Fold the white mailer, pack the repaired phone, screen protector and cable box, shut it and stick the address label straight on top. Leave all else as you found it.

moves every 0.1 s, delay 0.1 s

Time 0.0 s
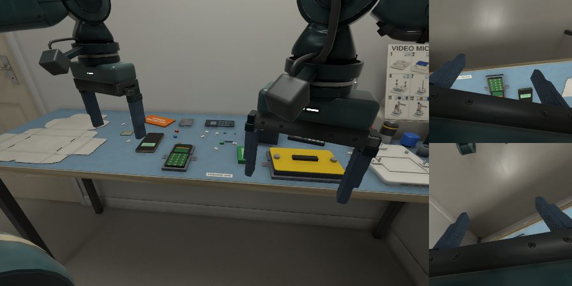C530 R527548302500600499410501544110e588499259 L451545341501600500410501544110e395502292 E526530

hold
R500498500 L500498500
R500491500e500491500 L500491500e500491500
R500483500e500482500 L500482500e500482500
R500477500e500478500 L500477500e500478500
R500474500e499478499 L500475500e501477499
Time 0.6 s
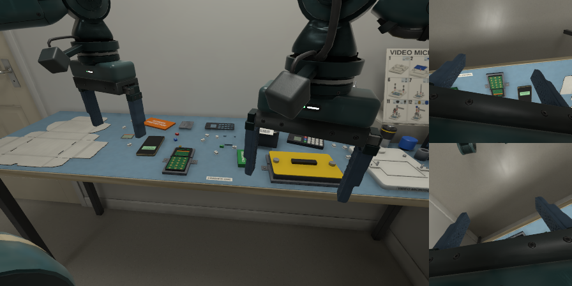C529 R527547302500600499410501544110e588499259 L451544341501600500410501544110e396502292 E526530

R500476500e499479499 L500476500e501478499
R500480500e500481500 L500480500e500481500
R500482500e500481500 L500482500e500481500
R500484500e500482501 L500484500e499482500
R500489500e501484501 L500489500e498485501
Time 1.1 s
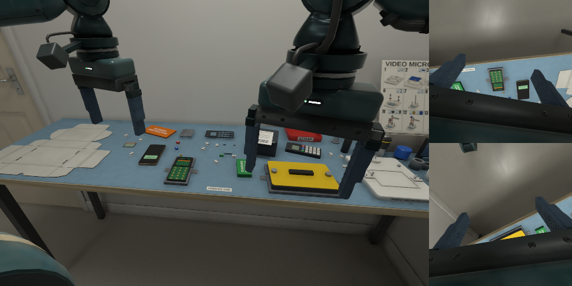C530 R527546302500600499410501544110e588499259 L451543341501600500410501544110e396502292 E526530

hold
hold
hold
hold
hold
hold
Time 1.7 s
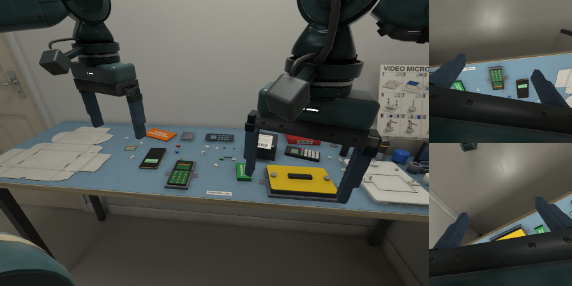C530 R527547302500600499410501544110e588499259 L451544341501600500410501544110e395502292 E526530

B500501500
B500503500
B500506501
B501507501
B501509501
B501510501
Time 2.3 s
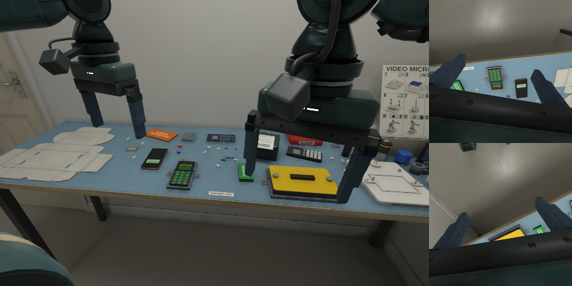C529 R527547302500600499410501544110e587499260 L451544341501600500410501544110e395502292 E526530

B500512502
B501514502
B501516502
B501517502
B501518502
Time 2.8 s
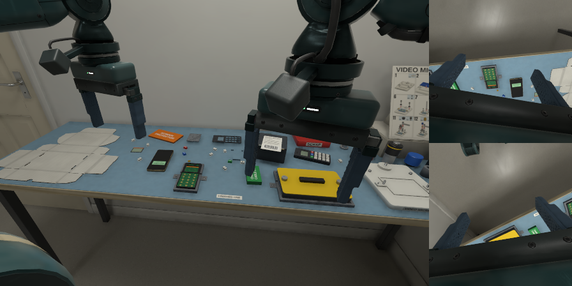C530 R527547302500600499410501544110e588499259 L451544341501600500410501544110e395502292 E526530

B501520502
B501522502
B502524503
B502525503
B502526503
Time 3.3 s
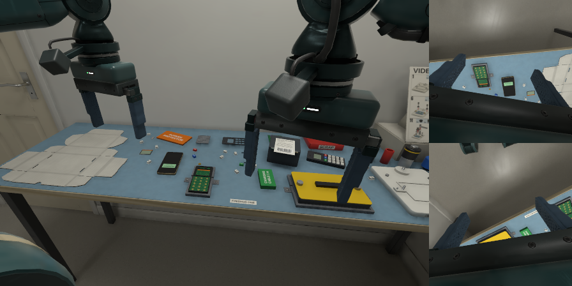C529 R527547302500600499410501544110e587499260 L451544341501600500410501544110e394502293 E526530

B501527503
B501529504
B502530504
B502531504
B502532504
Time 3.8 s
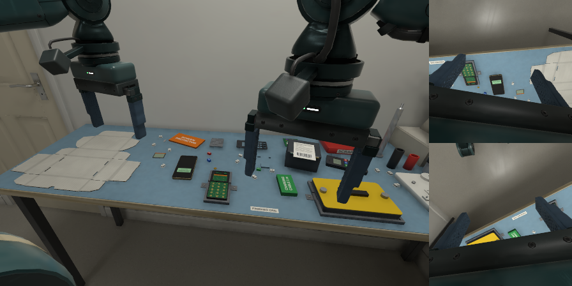C529 R527547302500600499410501544110e586499260 L451544341501600500410501544110e394502293 E526530

B502533504
B502534504
B502535504
B502536504
B503537504
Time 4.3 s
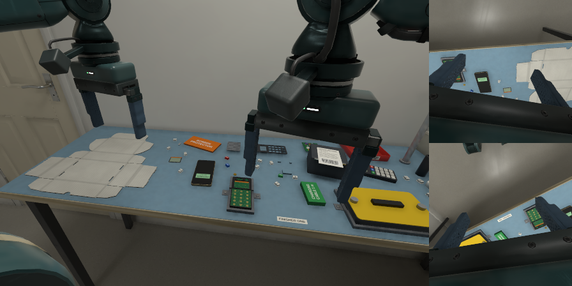C529 R527547302500600499410501544110e586499261 L451544341501600500410501544110e393502293 E526530

B503538504
B502538505
B502538505
B502539505
B502540504
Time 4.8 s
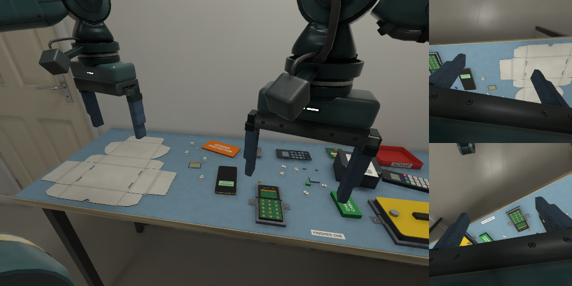C529 R527547302500600499410501544110e588499260 L451544341501600500410501544110e395502292 E526530

B503540505
B503540505
B502540505
B502540504
B502540505
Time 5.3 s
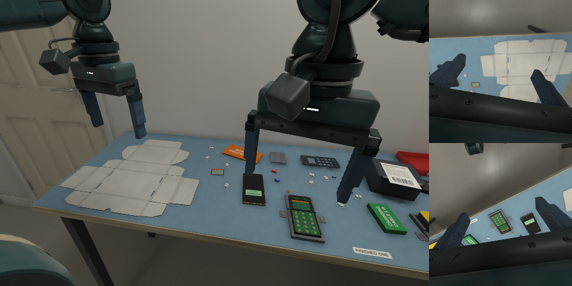C530 R527547302500600499410501544110e586499261 L451544341501600500410501544110e393502293 E526530

B503540505
B503540505
B502540505
B502539505
B502539504
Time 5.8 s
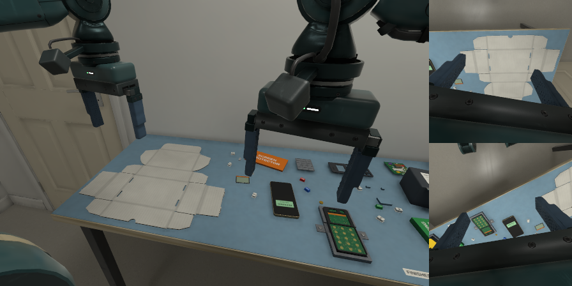C530 R527547302500600499410501544110e586499261 L451544341501600500410501544110e393502293 E526530

B503538504
B503538504
B502537505
B502536505
B502536504
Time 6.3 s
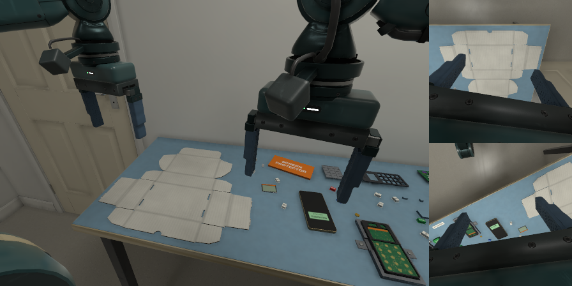C530 R527547302500600499410501544110e586499261 L451544341501600500410501544110e394502293 E526530

B502535504
B502534504
B502533504
B502532504
B502531504
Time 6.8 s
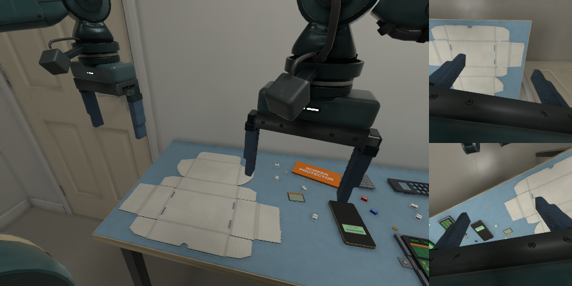C530 R527547302500600499410501544110e586499260 L451544341501600500410501544110e394502293 E526530

B502529503
B502528503
B501527503
B501526503
B502524503
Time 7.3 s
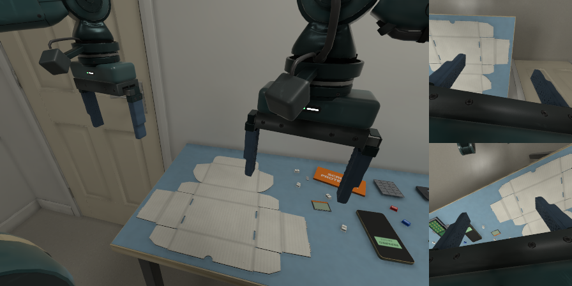C530 R527547302500600499410501544110e587499260 L451544341501600500410501544110e394502293 E526530

B502523503
B501521503
B501520502
B501518502
B501517502
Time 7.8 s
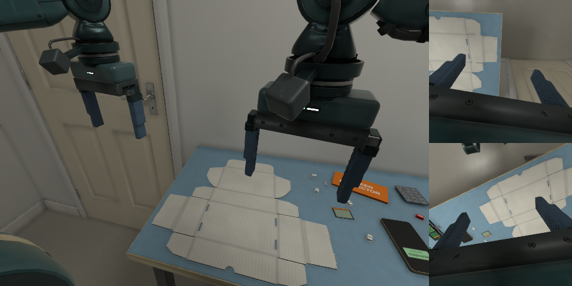C529 R527547302500600499410501544110e587499260 L451544341501600500410501544110e395502292 E526530

B501515502
B501513502
B501511501
B501510501
B500508501
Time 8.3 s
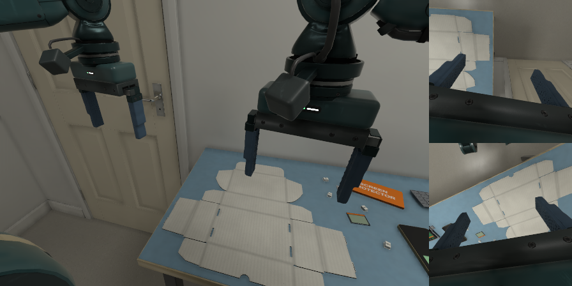C530 R527547302500600499410501544110e587499260 L451544341501600500410501544110e395502292 E526530

B500507501
B500505501
hold
hold
hold
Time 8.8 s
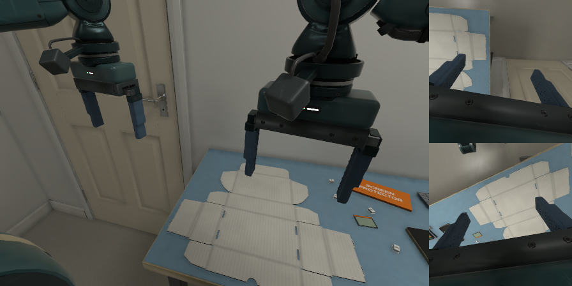C530 R527547302500600499410501544110e588499259 L451544341501600500410501544110e396502292 E526530

hold
hold
E498502
E482514
E455533
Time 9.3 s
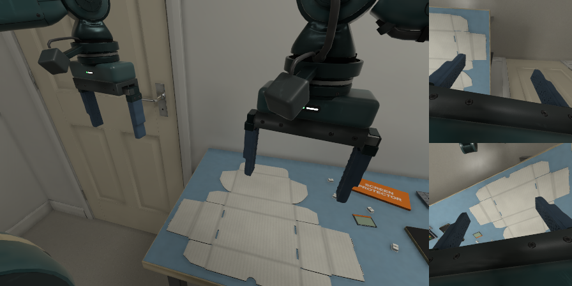C530 R526547303500600499409501542110e587499261 L449544340501600500409501542110e394502290 E525531

E430552
E421558
E435548
hold
hold
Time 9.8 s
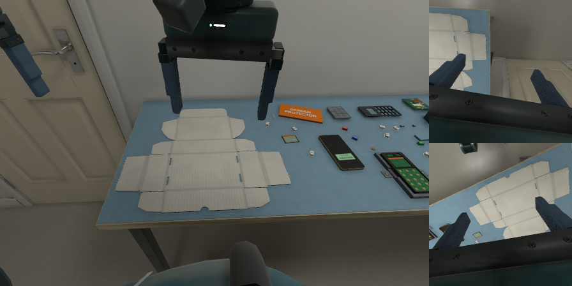C545 R499541310501600499400501509110e570493291 L414538319501600500400501509110e379496254 E505545

hold
hold
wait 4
L499502501
L497505503501501501500
L494509505503503501500
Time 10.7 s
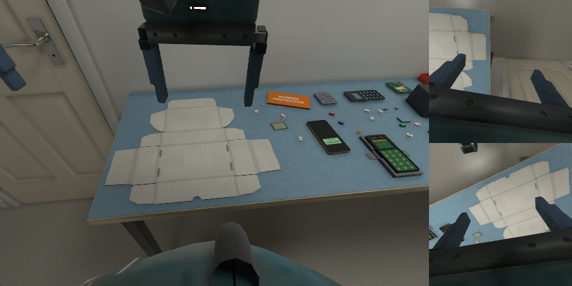C546 R497541310501600499400501507110e569493293 L412539318501600500400501507110e378496252 E504546

L492513506504504501500
L491517508505505502500e495508497
L490521510505506503500e495508497
L489523511506508503500e493512497
L489527512508510504500e491516497
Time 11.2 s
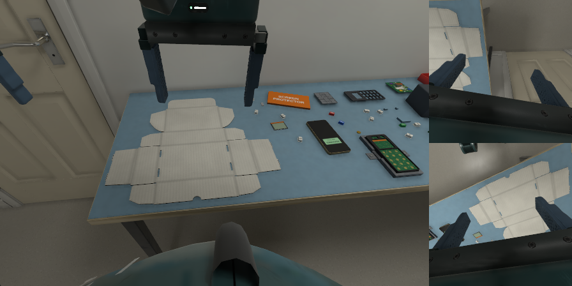C546 R497541310501600499400501507110e569493293 L406549323497599510402495519110e375502250 E504546

L490530513509512504500e491518497
L492532514509515505500e491520497
L496535515510517505500e491523498
L502536515511520505500e491525498
L508536515512523505500e491528498
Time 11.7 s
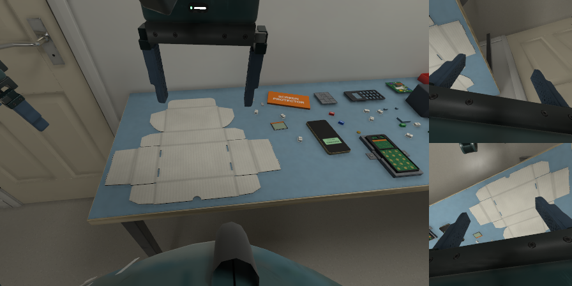C546 R497541310501600499400501507110e569493293 L403566330494596528411483541110e370514249 E504546

L515525518515525505500e493525498
L521497528522528506500e495515495
L524470536529530507500e498506494
L526455536532531508500e500501494
L529447532534531511500e499501493
